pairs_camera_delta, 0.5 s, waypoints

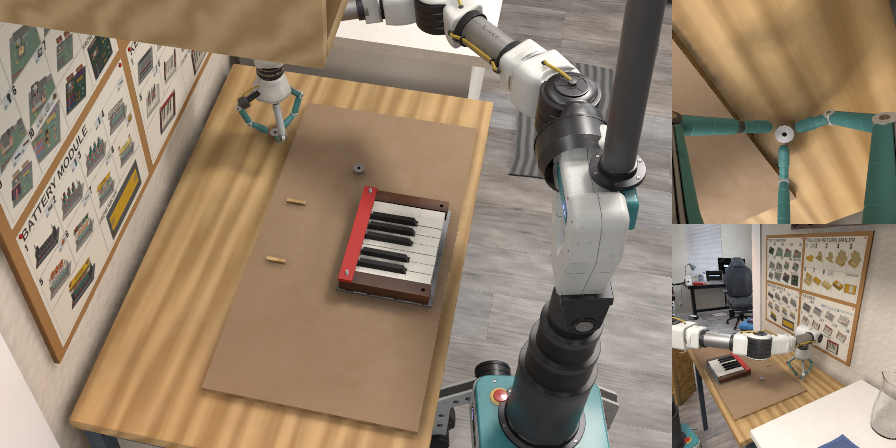R -137 -193 2144, 1 64 77, -28 -74 62, 33, tips 0 -23 168, 20 12 168, -20 11 167. Base. Camera 1513, -1 -64 -77

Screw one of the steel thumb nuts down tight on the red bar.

position x=+0 y=+6 z=+8 rotation rx=+0.0 ry=-0.1 rz=+0.1 grip=-6 thumb thumb_x=+0 thumb_y=+4 thumb_z=+0 index index_x=-4 index_y=-2 index_z=+0 middle middle_x=+3 middle_y=-1 middle_z=+0 | base forward=+0 left=+0 turn_left=+0.0
